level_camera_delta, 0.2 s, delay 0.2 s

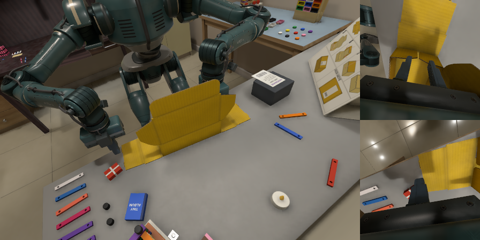R -276 444 319, -1 100 -1, 93 1 37, 0. L 59 425 444, 0 100 -3, 38 -3 -92, 37. Base. Camera 1198, -10 72 69, 99 14 0

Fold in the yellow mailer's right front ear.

R489525495500500500501 L501522504503500500502 B500500500
